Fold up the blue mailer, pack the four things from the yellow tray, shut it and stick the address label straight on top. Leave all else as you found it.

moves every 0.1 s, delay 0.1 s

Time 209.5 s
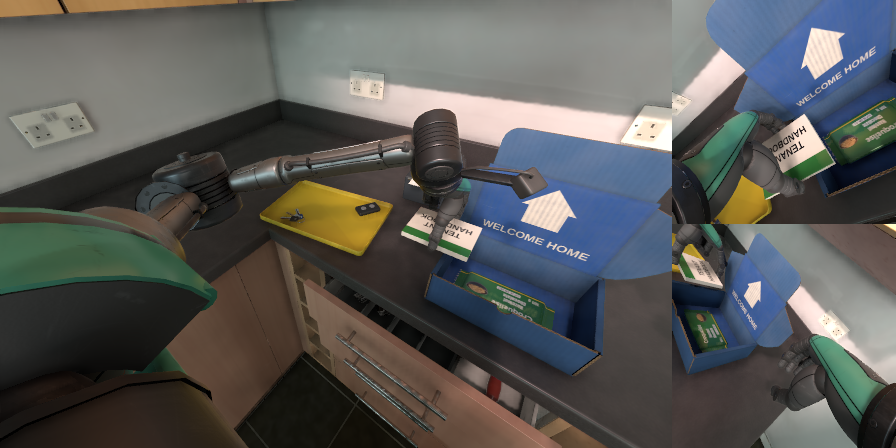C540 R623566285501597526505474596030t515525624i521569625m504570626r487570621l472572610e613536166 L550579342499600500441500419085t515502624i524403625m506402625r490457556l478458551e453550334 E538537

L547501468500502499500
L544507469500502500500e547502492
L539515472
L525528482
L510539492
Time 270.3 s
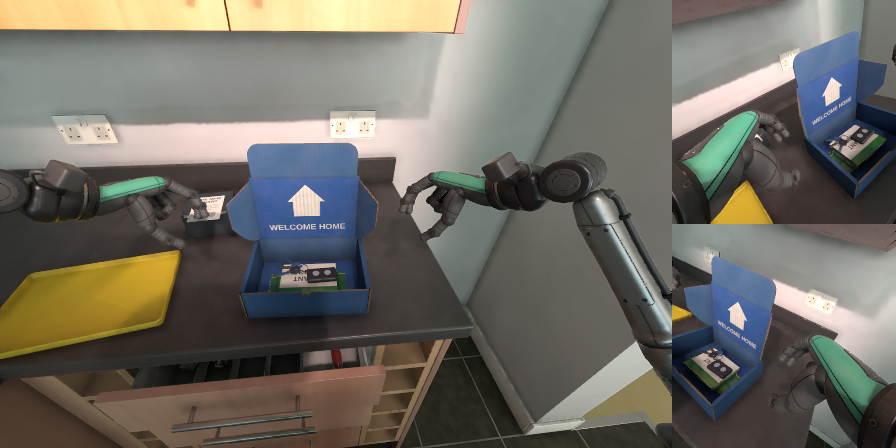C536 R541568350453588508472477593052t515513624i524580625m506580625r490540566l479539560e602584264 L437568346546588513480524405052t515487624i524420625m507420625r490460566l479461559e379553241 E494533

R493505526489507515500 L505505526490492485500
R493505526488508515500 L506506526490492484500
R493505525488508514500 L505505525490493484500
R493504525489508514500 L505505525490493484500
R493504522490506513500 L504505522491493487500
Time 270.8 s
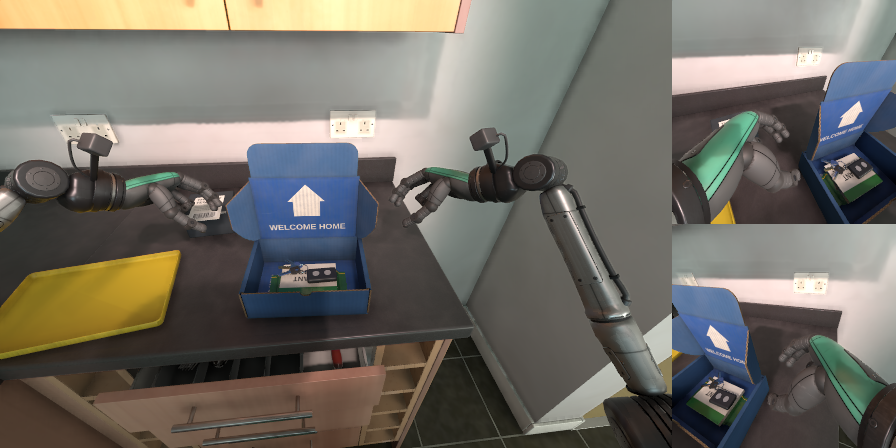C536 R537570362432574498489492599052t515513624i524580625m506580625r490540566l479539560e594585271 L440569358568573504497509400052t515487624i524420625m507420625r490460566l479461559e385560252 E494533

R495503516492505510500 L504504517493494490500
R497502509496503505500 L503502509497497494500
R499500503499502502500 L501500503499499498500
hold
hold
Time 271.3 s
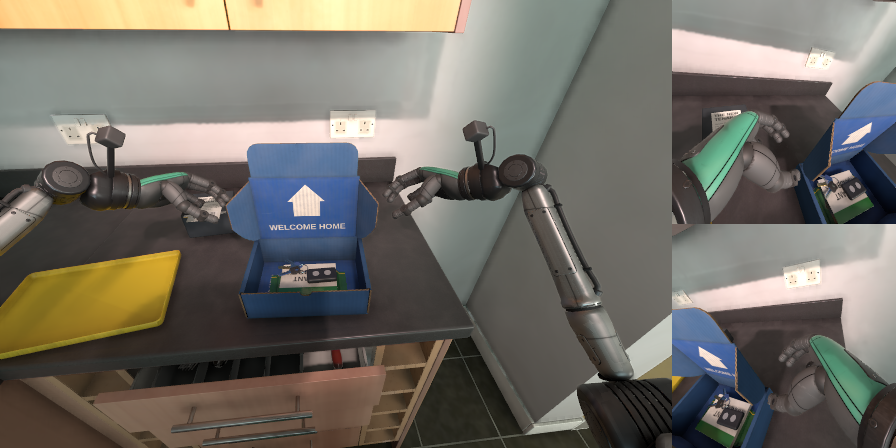C536 R534571368423564496495500600052t515513624i524580625m506580625r490540566l479539560e588586275 L442571364577564503504500400052t515487624i524420625m507420625r490460566l479461559e390563258 E494533

hold
hold
hold
R501499500
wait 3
R490499499 L510498502
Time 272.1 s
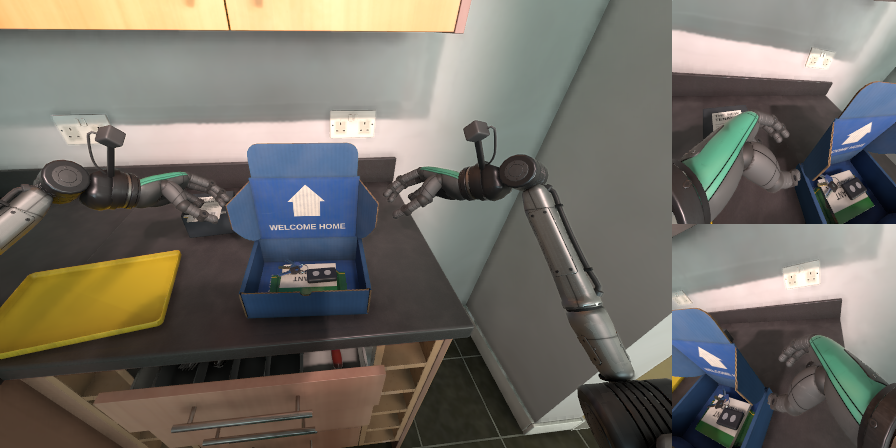C536 R535571368424564497495500600052t515513624i524580625m506580625r490540566l479539560e589586275 L442571364576565503504500400052t515487624i524420625m507420625r490460566l479461559e390563258 E494533

R480498498 L521497502
R472497495 L529497499
R471497492 L529498495
R472498491 L528498493
R474499492 L527498493
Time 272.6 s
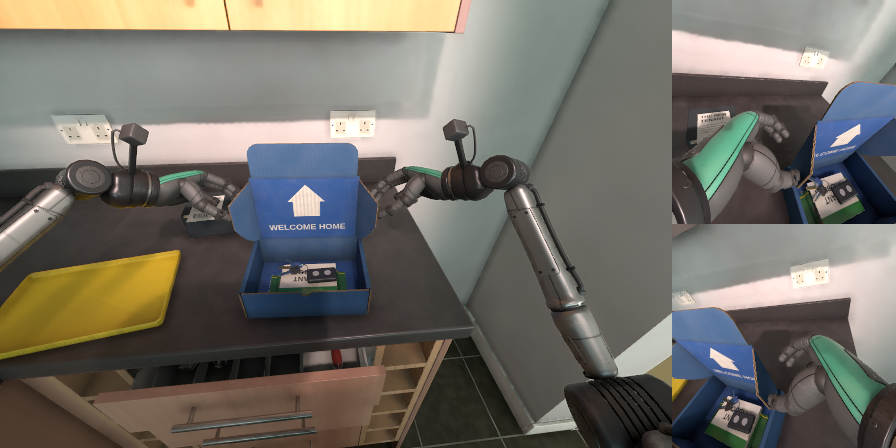C536 R525570366424564497496500600052t515513624i524580625m506580625r490540566l479539560e585587276 L452570364576565503504500400052t515487624i524420625m507420625r490460566l479461559e392564260 E494533

R477500495 L525499497
R480500498t501500500 L521499500e504500506
R488499500 L513499501e502499504
R495499500t502500500 Le500499501
Lt502500501
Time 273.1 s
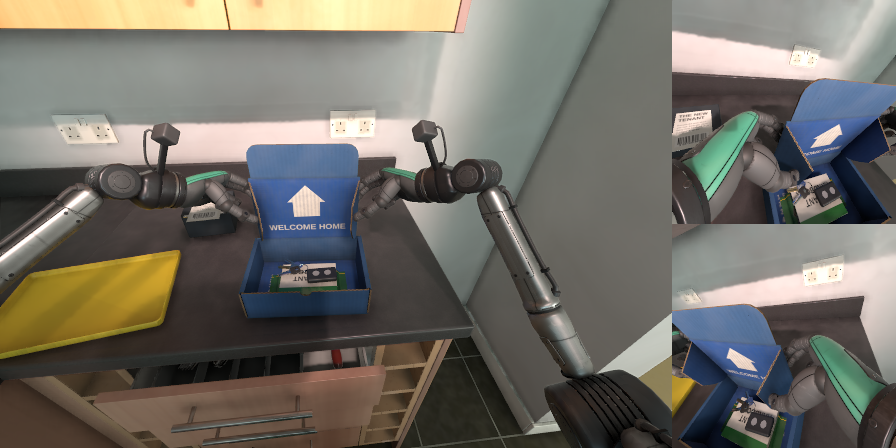C536 R515570364424565497495500600052t514513624i524580625m506580625r490540566l479539560e581588277 L463569363576565503504500400052t514487624i524420625m507420625r490460566l479461559e393564262 E494533

hold
Lt503500500
R498500500t501506500i500494500m500495500 L502501500t501495500i500506500m500505500
R495501499t501511500i500489500m500489500 L505501500t501489500i500511500m500511500
R493501499t501512500i500488500m500488500 L508501500t500488500i500512500m500512500
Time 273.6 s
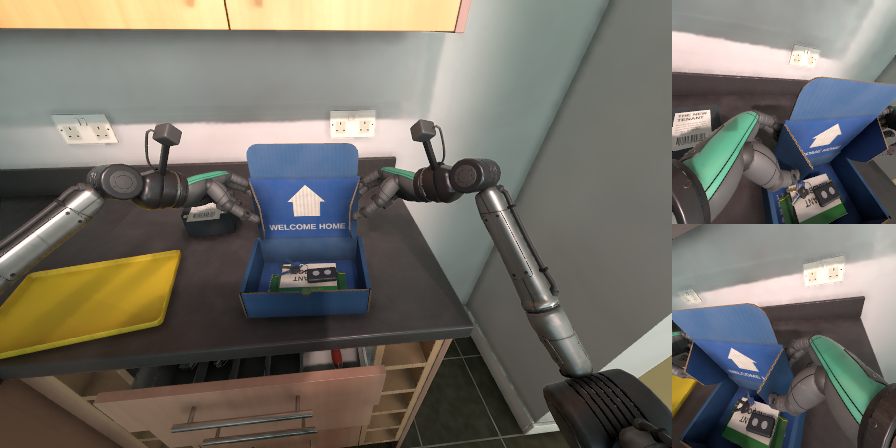C536 R514570364424564497495500600046t515516624i524577626m506577625r490540566l479539560e581588277 L463570363576565503504500400046t515485625i524423626m507423625r490460566l479461559e394564262 E494533

R492501499t500511500i500501500m500501500 L509500500t500489500i500506500m500506500
R491500500t502510498i499496499m500497498r500500499l500500499 L509500501t501495498i500503499
R491500500t503519494i499490497m500491496r500500497l500500497 L508500501t503483495i499509497m499508497r500500497l500500498
R492500501t502511496i499492498m500493498l501500497 L508500502t504472490i498516495m499515494l501500497
R493500501t501512497i499490499m500491499r500500497 L508499502t504470489i498516495m499515493r500500497
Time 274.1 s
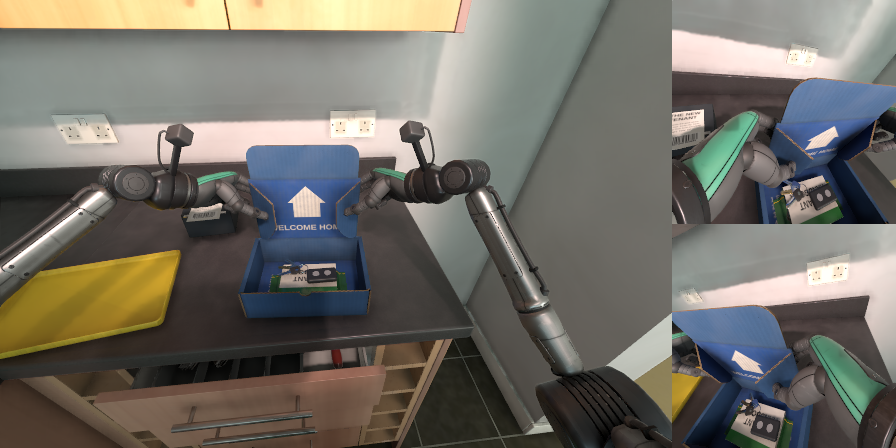C536 R510570364424565497495500600020t515532622i523567624m506568623r490540564l479539558e579588278 L467570363576565503504500400021t515470623i523435624m506434624r490460565l478461558e395564264 E494533

R494499502i500492499m500493499r500500497l501501498 L507499502t503478491i498514496m499513495r500500497l501499497
R494500502t500510498i500492499m500492499r500500497l500500498 L506499503t501489497i499510498m500509498r500500497
R494500503t501510497i500492498m500492498l500500498 L506499503t501490497r500500497l500500498
R494500503t502510497i499492498m500493498r500501498l500501498 L507499504t501494499i500506499m500505500r500500497l500500498
R495499502t502508498m500495499r500501498l500501498 L506500503t500498500i500503500m500502501l500500498
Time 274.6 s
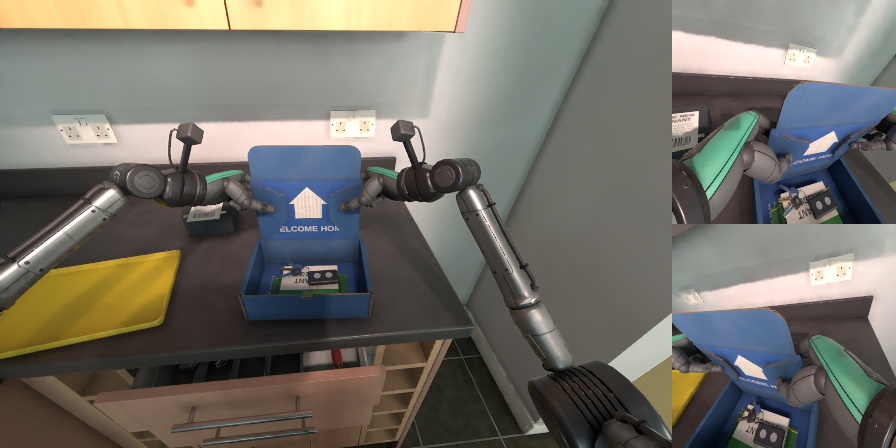C536 R507570366424565497496500600004t514539621i523559623m506559622r490540560l479539555e577587279 L469570365576565503504500400003t515461621i522443623m506442622r490460560l479460554e397565266 E494533

R495500501t502503500i500497500m500498501r500501498l500501498 Lt500501501i501501500m500500501r500499497l500499498
Rt502500501i500499500m500500501r499501498l500501498 Lt501502501i501499500m500498500l500499498
Rt501497501i500501500m500501501r499501498 Lt501503501i500498500m500498500
Rt501499501i500499501m500500501 Lt501501501i500500501m500500501r499499500l500499500
Rt500498501i500500501m500500501r500501500l500500501 Lt502500500r499499501l500500502
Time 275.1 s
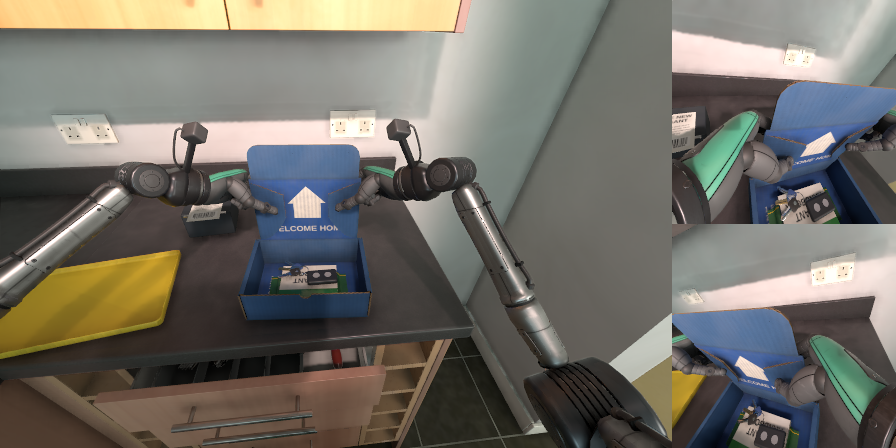C536 R506570367424565497496500600008t515536623i523559624m506559624r490542557l478541552e576587280 L471570365576564503504500400010t514466623i523442624m506441624r490459557l479459551e398565267 E494533

Rt501499500r500500502l500499502 Lt502506501i501493501m500494501r500501510l501502508
Rt501500500i500499500r500499503l501499503 Lt502507501m500493501r500501511
Rr500499504l501499503 Lt501506501r500501510l500501505
Rr500499504 Li500498500r500500506
Rt501500500l500499502 L503501500
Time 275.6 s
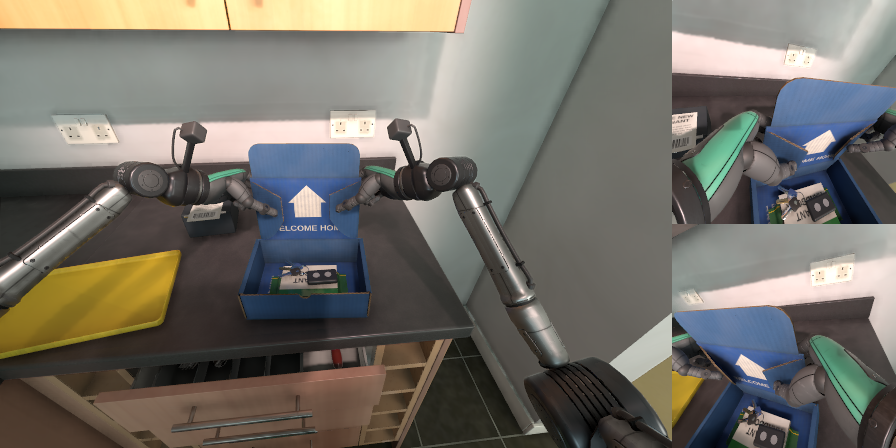C536 R507570367424565497496500600012t515533624i524561626m506560625r490541560l479540555e576587280 L470570366576565503504500400025t515474625i524435625m506435625r490460566l479461559e398565267 E494533

Rr500500503l500499502 Lt501499500
Rr500500503
Lt501498500
Rr500500503l501500501 Lt501497500
R497500498 L503501499500500499500r499499502
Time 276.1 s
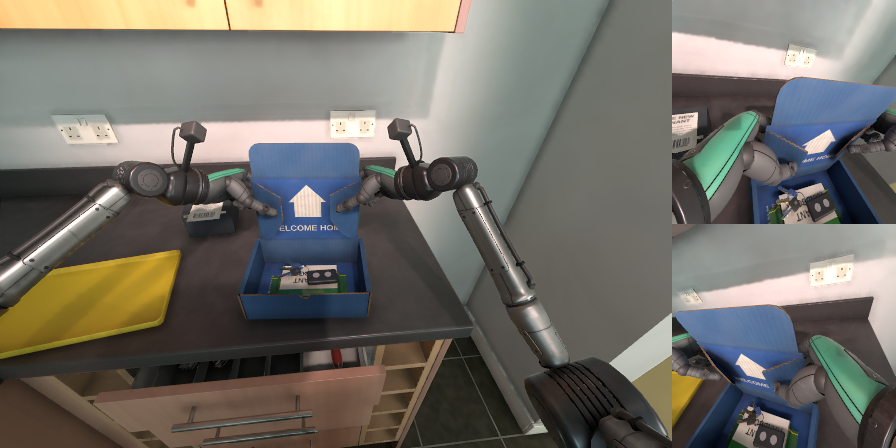C536 R507570367424565497496500600014t515532624i524561626m507561626r490541562l478539557e576587280 L470569366576565504505500400025t515475625i524435625m506435625r490460567l478461559e398565267 E494533

R496500497500497501500i500497499 L502500495500498499500t501497499r499499501
R495499496500495501500m500499499l500500501 L501500492500496500500t501497499
R494499496500494500500i500497499 L500500489500495500500t500497499
R493500496500494500500t501501500 L500500488500495499500
R494500496500495500500 L501501491t500497500r501500500
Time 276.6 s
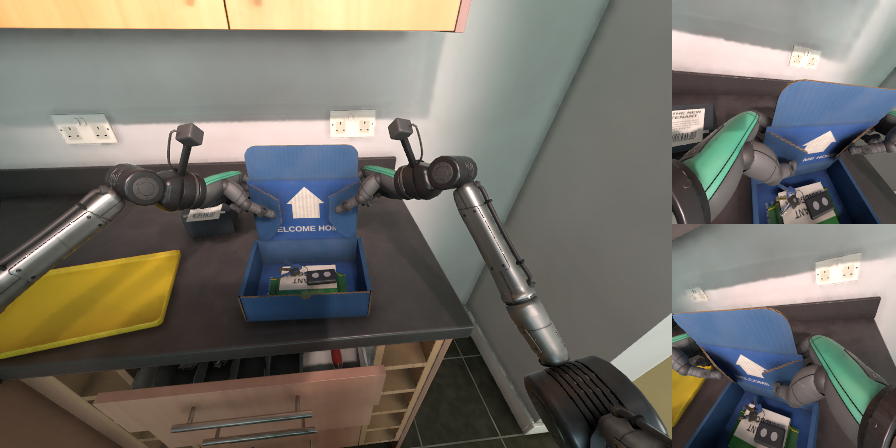C536 R506570366424565493491500600015t515532624i524561626m507561625r490540562l479539558e576587280 L469569363576565508511500401023t515472624i524435625m506435625r489459568l478461559e395565264 E494533

R496501497 L502501494
L503501497500500500500
L503501499r500501500
Lr500501499
Lt501498499
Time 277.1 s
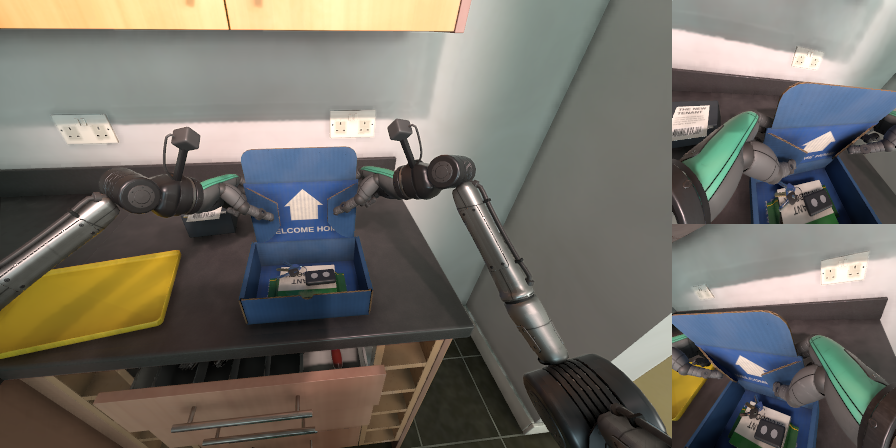C536 R505570365424565491488500599015t515531624i524561626m507562625r490540562l478539558e576586281 L469569361576564510513501401022t515471625i524435625m506435625r490459567l478461559e394565262 E494533

hold
Lr500501500
Ri499498500m500498500r500500502 Lt500500499i500499500m500499500
R504501497t500501500i500499500m500499500r500500501 L497501498500501500500t500506500i500493500m500493500
R513501494500502500500t500499500i500501500m500501500r500501500 L489501495500502500500t500513500i500488500m500488500r499501501
R528501494t500499500r500500499 L475501492500502500500t500520500i500484500m500484500
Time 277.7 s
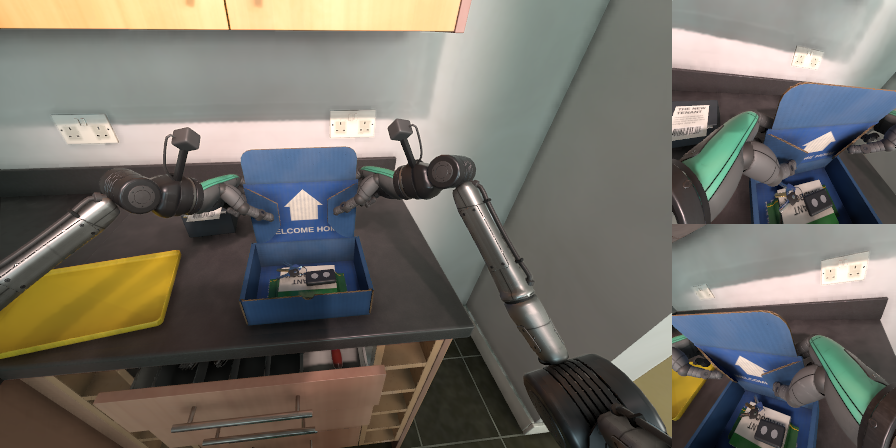C536 R505570365424564491488500599016t515531624i524561626m507562626r490540563l479539558e577586280 L469570361576564509512500401026t515474624i524432625m506432625r490460566l478461559e393565261 E494533

R540500495t500498499i500501499m500501499 L464500490t500518499r500499500
R550499501t500498499i500501499m500501499 L455500492t500508500
R554499506t500497500i500503500m500503500 L451500496t500499500e484489480
R542488506502501496500t500491501i499511500m500509500r500500502 L456500499
R522473503505501490500m500510500l500500501 L467500499
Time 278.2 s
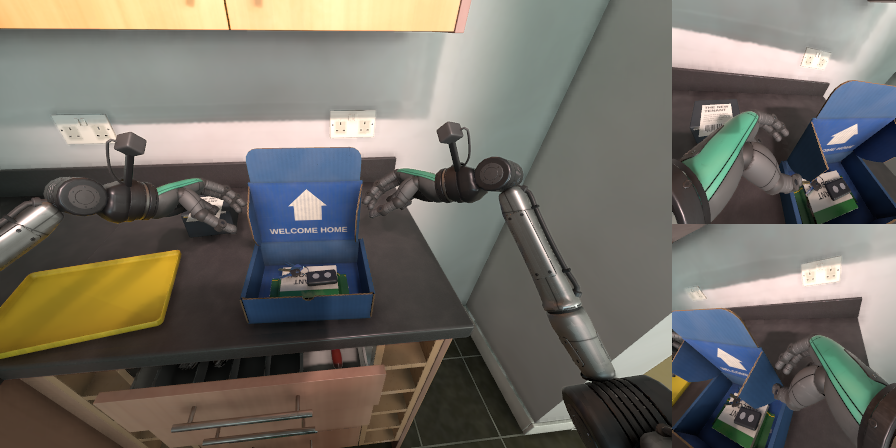C536 R526570364424565493490499599022t514528624i524564626m507565625r490541562l479539558e586586275 L450570357576564508510501401061t515493624i524417625m506417625r490460566l478461559e386562252 E494533

R503458498507501485500r500500502 L481500500500502501500
R492453495508502483500r500500502 L491500501501504504500
R487451493509502482500t501499500 L497498504504507508500
R486452493510502482500 L497499506505510511500
R485453494510502483500m499500500 L496498507506512513500
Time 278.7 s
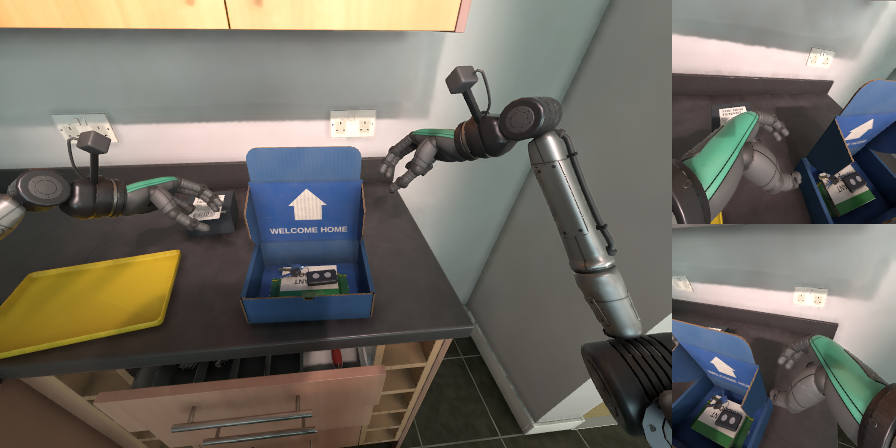C536 R529551363442581503491490599040t514520625i523575626m507575625r490540566l478539559e590574284 L441570357573568506505503400059t515491624i524417625m506416625r490460566l478461559e385560251 E494533

R482455494510502483500 L495498507507513513500
R469465494509502484500 L495499506507513514500
R455478495509503486500 L496499506507513514500
R445490496509504488500 L495499506507513514500
R442496496510504490500 L495499507507513513500
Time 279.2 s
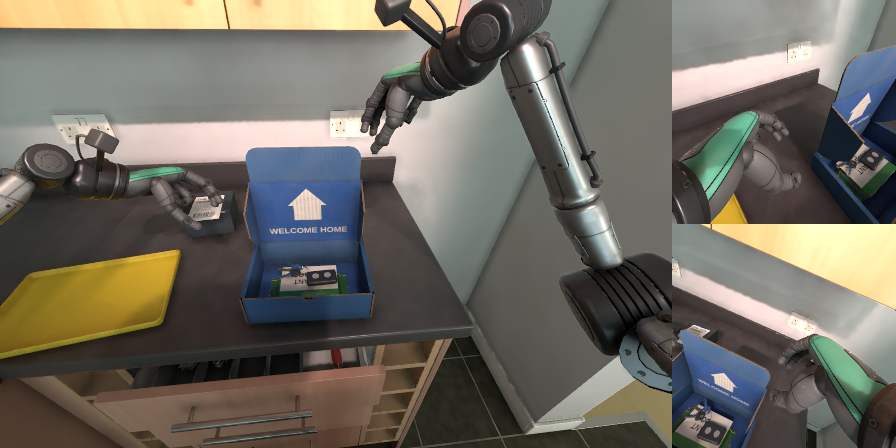C536 R517533361467593519491477597040t515520625i523575626m506575625r490540566l478539559e582558297 L438570361556583500481513403059t515491624i524417625m506416625r490460566l478461559e388559259 E494533

R441499496509503491500 L495499506506512513500
R441500496509503491500 L496498506506512514500
R441500496509503490500e458480509 L496498506507513514500
R441500496509503491500e463469508 L496499506507513513500
R451500497508503492500e473467505 L497500505507513513500
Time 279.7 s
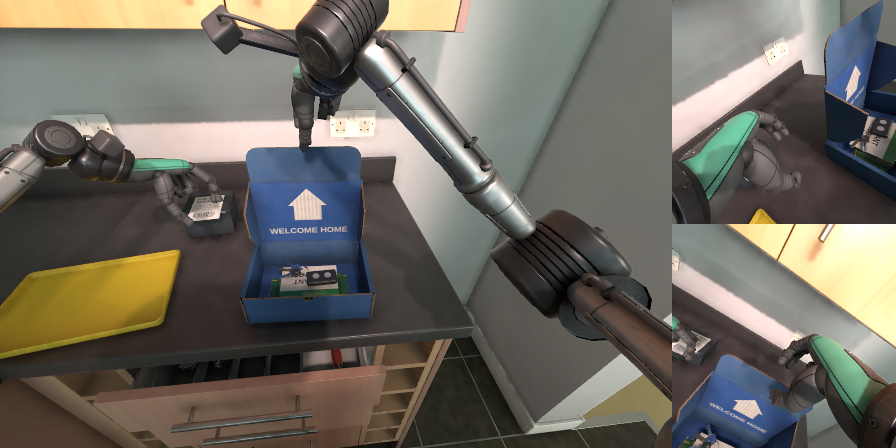C536 R488532360486593535491464593040t515520625i523575626m506575625r490540566l478539559e562549304 L435570364535594500456516412059t515491624i524417625m506416625r490460566l478461559e392556265 E494533

R465500498506502495500e479474503 L498501505507513513500
R482500499503501497500 L503504506508514508500
R494501500 L511512506508516502500
L517517505508517497500
L520519505507517493500
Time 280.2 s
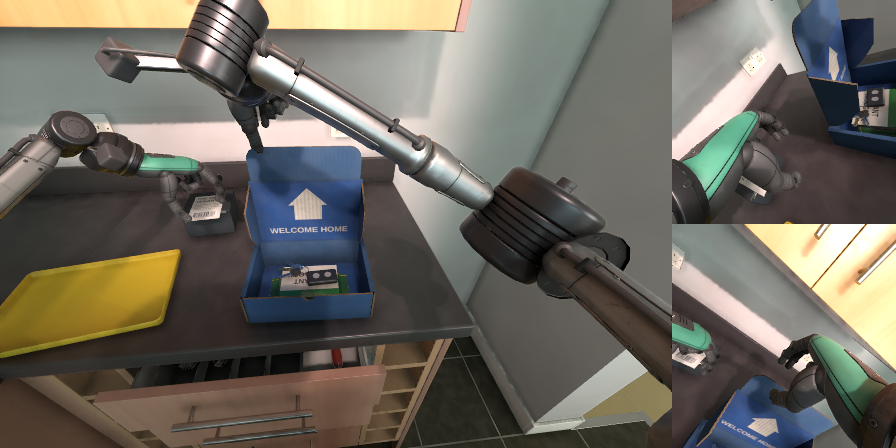C536 R472532360496590543491457590040t515520625i523575626m506575625r490540566l478539559e552539306 L435572367520598507433518428059t515491624i524417625m506416625r490460566l478461559e396555270 E494533

L521520505507516492500
R500499499 L521521505507516492500
L521520505507516492500
L521520505507517492500
L521520506507517492500
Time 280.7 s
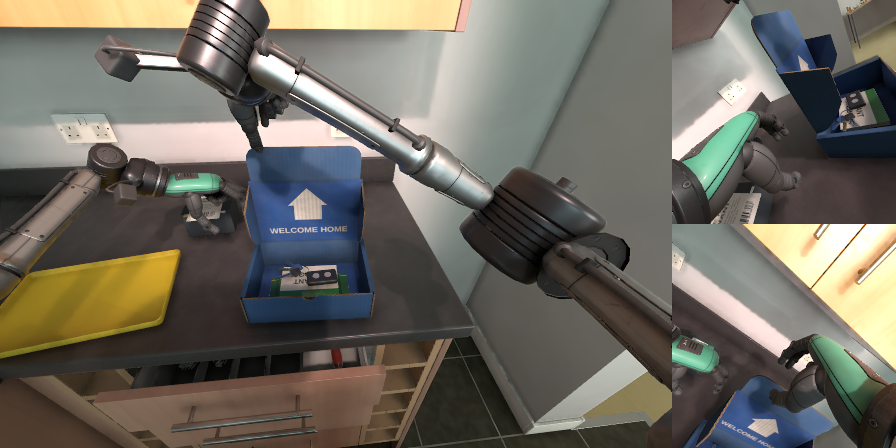C536 R472532360496590543491457590040t515520625i523575626m506575625r490540566l478539559e552539306 L445582370535593510419535453059t515491624i524417625m506416625r490460566l478461559e405562275 E494533

L521520506507517493500
L525523503506514494500
L530526500505510495500
L530525497502505497500
L524519496501502499500
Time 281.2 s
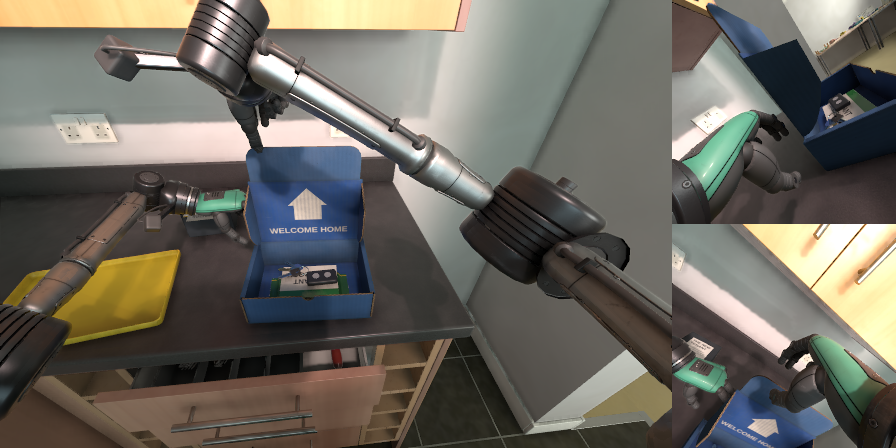C536 R472532360496590543491457590040t515520625i523575626m506575625r490540566l478539559e552539306 L458594372548587510416549479059t515491624i524417625m506416625r490460566l478461559e419563283 E494533

L514511497
hold
L501500500
R500500500
hold
R501504500t500504500i500495500m500496500 L502499498500501500500
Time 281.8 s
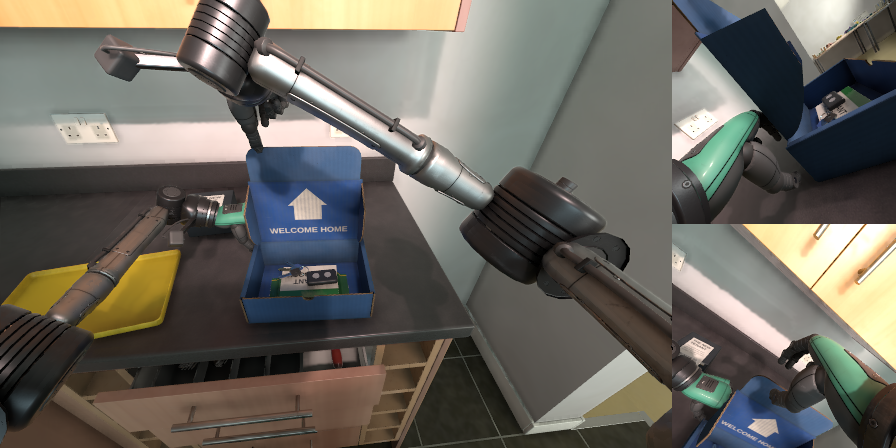C536 R472532360496590543491457590040t515520625i523575626m506575625r490540566l478539559e552539306 L465599371549586509416550481059t515491624i524417625m506416625r490460566l478461559e422566283 E494533

R502515502498501500500t500506500i500494500m500495500 L506500495500503500500
R503526504497503500500i500494500m500495500 L508500492500504500500
R504532505496503500500t500505500i500494500m500495500 L506500492e495503496
R504528504497503500500t500504500i500494500m500495500 L502500493
R502517502t500505500i500494500m500495500 L500500495
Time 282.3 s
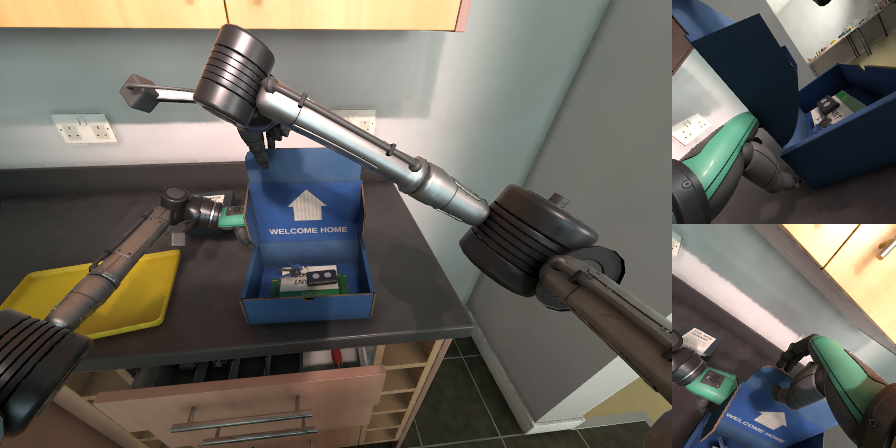C536 R474542361497592539494461592026t515526625i523566626m506568625r490540566l478539559e553543305 L467599368550587507415550484059t515491624i524417625m506416625r490460566l478461559e422567282 E494533

Rt500505500i500494500m500495500
Rt500505500i500494500m500495500
Rt500505500i500494500m500495500
Rt500505500i500494500m500495500 L501499500
Rt499506500i500493500m500495500
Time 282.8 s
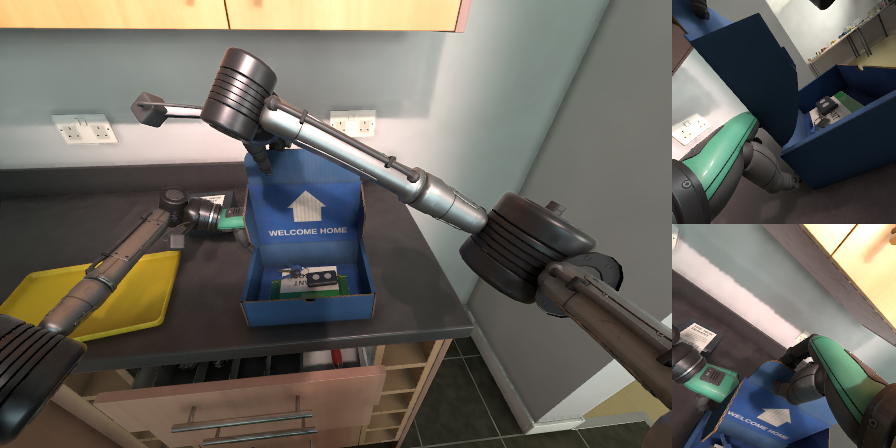C536 R474545362498592539495461592010t516533625i524557626m506560626r490540566l478539559e554545305 L467599367550586507415550484059t515491624i524417625m506416625r490460566l478461559e420568281 E494533

Rt499501500m500495500
Ri500496499m500495500
Rt500500499m500495500
Rt501515495i499493497m500496497r500500499
Rt503529489i497488495m500492494r500500497l501501498
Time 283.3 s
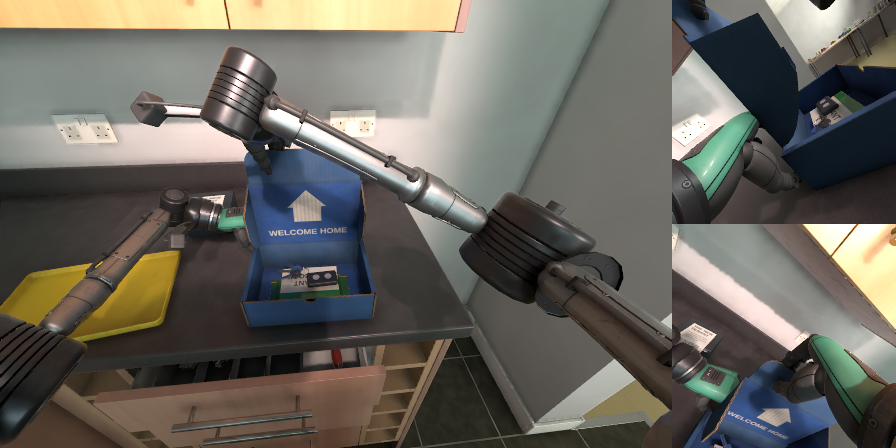C536 R474545362498592539495461592002t515534625i524551626m506552626r490540566l478539559e554545305 L468599368550586507415550484059t515491624i524417625m506416625r490460566l478461559e420568281 E494533

R500500499501500500500t505538481i495483492m499488491
R500502498504500500500i494482492m499487492r500500497l501501497
R501504496509500500500r500500497
R501505494513500501500t505534482i495481491r500500497l500500498
R502506493516500501500r500500497l500500498
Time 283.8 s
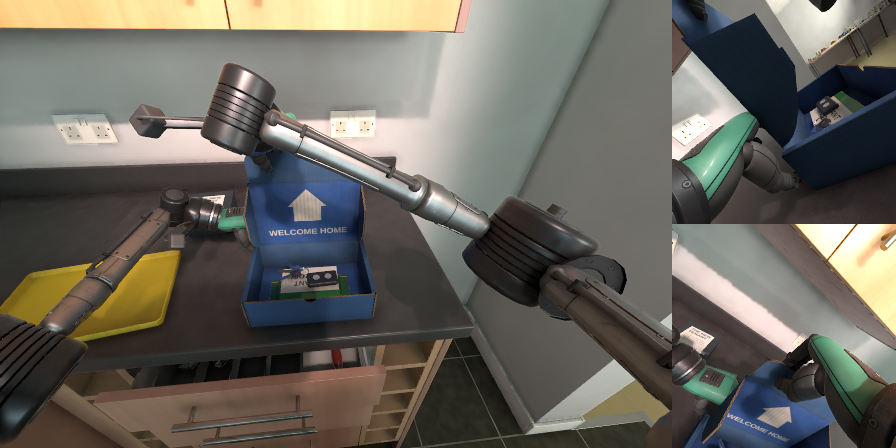C536 R474546361497589546495454589000t514538624i523550626m503551624r490541561l479540556e555547305 L468599368550586507415550484059t515491624i524417625m506416625r490460566l478461559e421568282 E494533

R502507493517500501500
R501507494517500501500r500501497l500501498e513507498
R501508494517500501500e512506498
R501509494517500500500t505535482l500501498
R501510494517500500500r499501498l500501498 L500500500
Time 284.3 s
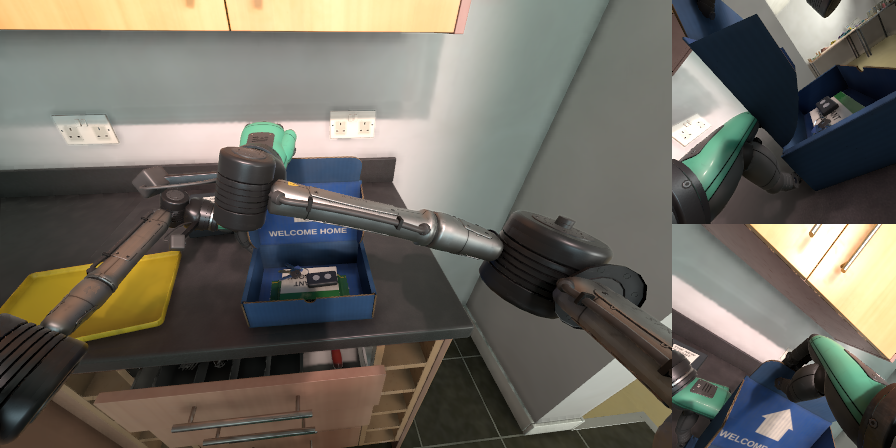C536 R474547358495572569496431572000t514538624i524550626m503551624r490541558l478541553e560550304 L468600368550586507415550484059t515491624i524417625m506416625r490460566l478461559e421568282 E494533

R501511495517500500500
R501512496518500501500
R501513496518500501500
R501515496517500501500e504507498
R501516497517500500500
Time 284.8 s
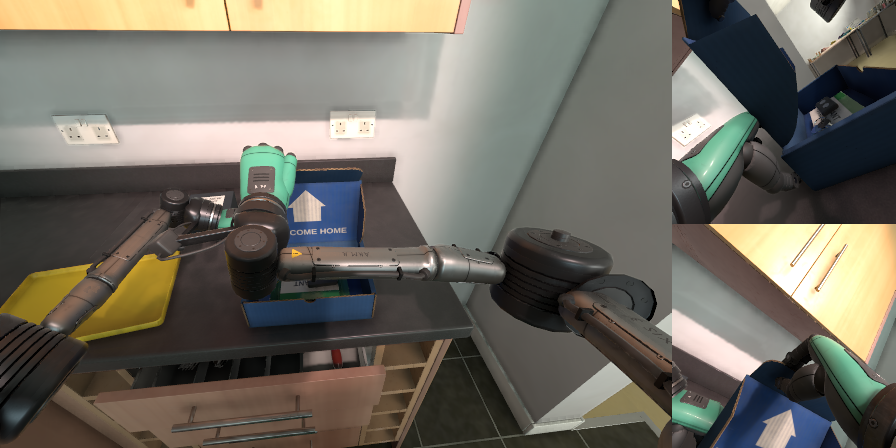C536 R474549355494548588498412548000t514539624i524550626m503552624r490542556l478542551e563555303 L467600368550586507415550484059t515491624i524417625m506416625r490460566l478461559e421568282 E494533

R501517498516500500500t505533483i494480490r500501500
R501519499516500500500
R501521501516500501500
R501522502515501501500
R500520503513501500500e493507498
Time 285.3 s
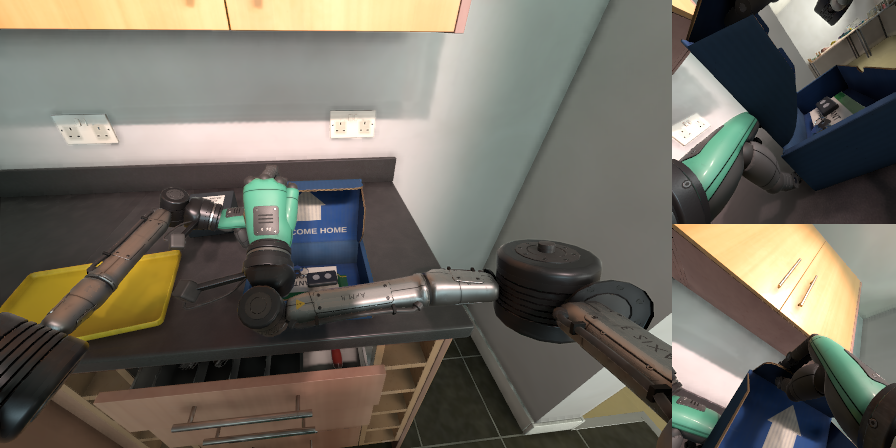C536 R474554354494520598499402520000t514540624i523551626m503552624r490543556l478542551e563558302 L468599368550586506415550484059t515491624i524417625m506416625r490460566l478461559e421567282 E494533

R500517503509500500500e494504499
R501511503504500500500
hold
Rt504533483i495478489m502486492
hold
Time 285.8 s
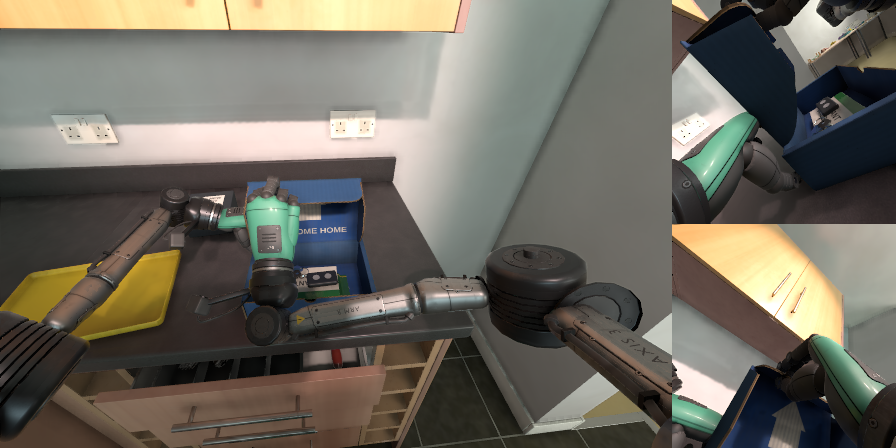C536 R474557354494507600500400507000t514539624i523551626m503552624r490543556l478542551e561560301 L468599368550586506415550484059t515491624i524417625m506416625r490460566l478461559e421567282 E494533

Rt503530485i495480490
R500508502t501514495i498491497m500494498 L500500499
R500509500t500499500i499500500m499500500
R500510499498500499500i499501500m499501500 L500500497502498500500
R501508499t500498500i499500499m499501499 L499500496
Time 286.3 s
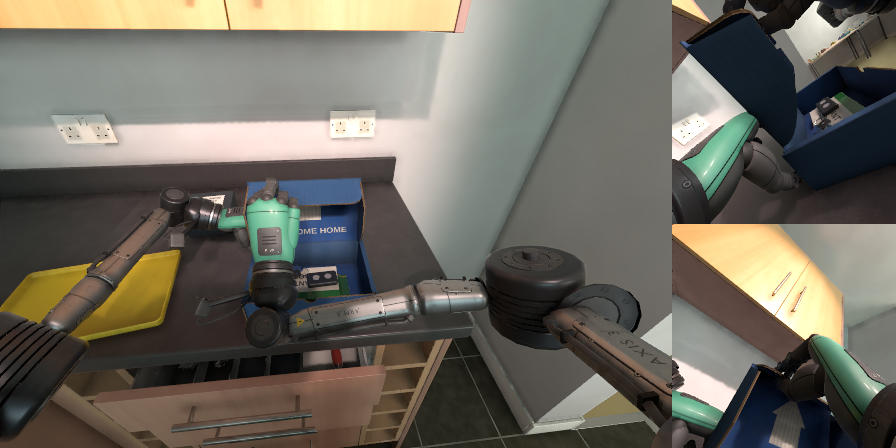C536 R474558354494508600500400508001t514538624i523554627m504554624r490543556l478542551e561561301 L468599367550586506415550484059t515491624i524417625m506416625r490460566l478461559e421567282 E494533

R501507498t500498499i500503500m499501499 L499500496502498501500
R501507497499499499500t500497500i500503500m499502500 L500500497502498501500
R501508496t500491500i500512498m500511501r500500503l501498502 L500500498
R501507496t501486500i501519495m500519500r500499504l500499503 L500500498501499500500
R501506495t501484500i500524493m503524499r500498507l501498505 L500500499
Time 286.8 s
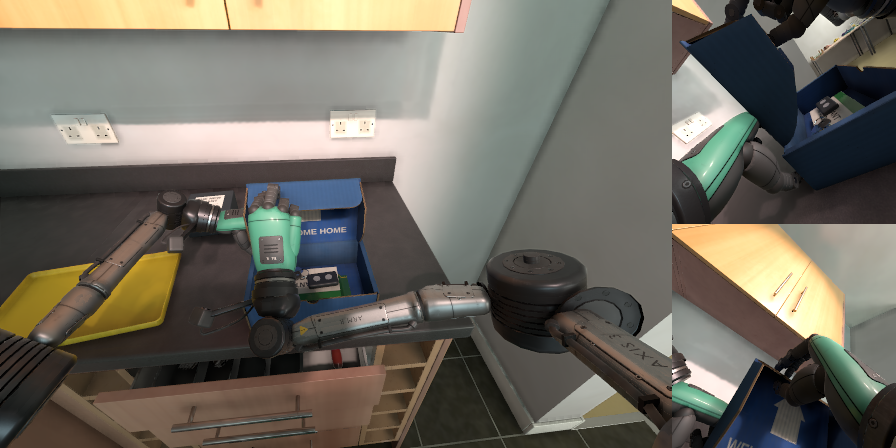C536 R475561352492508599499400508018t514531624i523564627m503563625r490542558l478541552e562562301 L467599366549587508415550482059t515491624i524417625m506416625r490460566l478461559e418570279 E494533

R501505495499499500500t500486500i500524494m504524498r500499504l500499503
R501505495i500514498m505516498r500501503
R501505495t500496500i500501502m502503500r500500503l500500502
R500505494i500494504m501496502r500500502
R500504495499500500500i500490504m500493502
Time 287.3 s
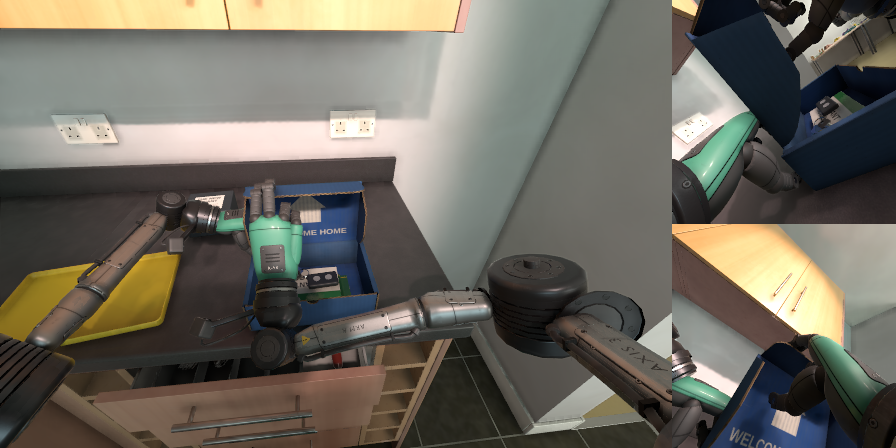C536 R475563349491509599499400509061t515514624i524590622m508590624r490541564l478539557e563563300 L467599366549587509415550482059t515491624i524417625m506416625r490460566l478461559e417570278 E494533

R500504496498499500500i500489502m500493501r500499501l501500502
R500504498497499500500i500489501m499493500
R500504498497500499500i500490500m499494500
R500504499i500491500m499495500
R500504499498500499500i500492500
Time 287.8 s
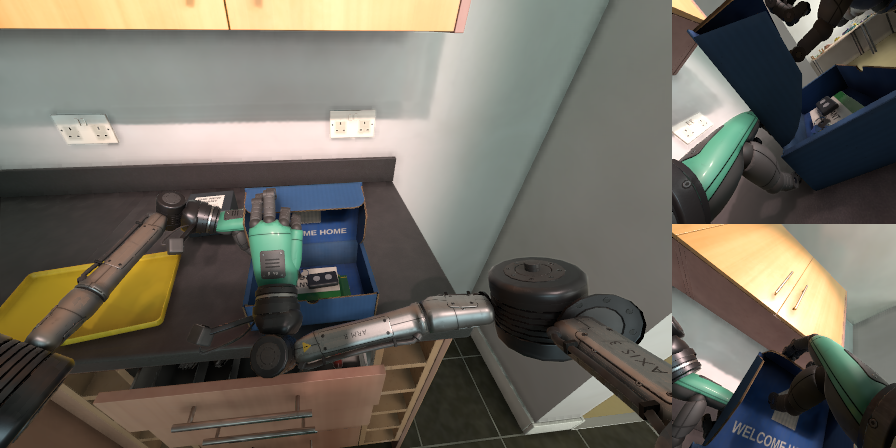C536 R475564347491512599499401512053t515514624i524581626m507582625r490540566l479539559e563564300 L467599366549587509415550482059t515491624i524417625m506416625r490460566l478461559e417570278 E494533

R500503500498500500500m500497500
R500500500496500500500i500493500
R500497499494500499500
R500493498490500498500e504493502
R500489498487500498500m499500500e504492503
